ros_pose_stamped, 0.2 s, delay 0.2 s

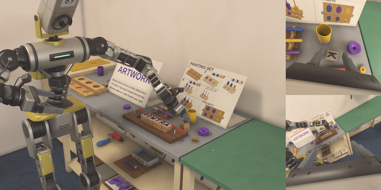R 388 -172 1141, 10 92 -38, 97 -18 -18, 110. L 400 527 867, 15 63 -76, 97 -24 0, 60. Base. Camera 1381 -580 1579, -71 59 -37, 64 77 0
right_pose: {position: {x: 0.3878, y: -0.1717, z: 1.1411}, orientation: {x: -0.670, y: -0.493, z: -0.374, w: 0.410}}
right_gripper: {position: 0.1100}
left_pose: {position: {x: 0.3996, y: 0.5270, z: 0.8670}, orientation: {x: -0.740, y: -0.578, z: -0.270, w: 0.213}}
left_gripper: {position: 0.0598}
base: {forward: 0.0000, left: 0.0000, turn_left: 0.000}

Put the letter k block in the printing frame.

right_pose: {position: {x: 0.3880, y: -0.1720, z: 1.1410}, orientation: {x: -0.670, y: -0.493, z: -0.374, w: 0.410}}
left_pose: {position: {x: 0.3988, y: 0.5270, z: 0.8647}, orientation: {x: -0.742, y: -0.575, z: -0.273, w: 0.210}}
base: {forward: 0.0002, left: 0.0000, turn_left: 0.000}
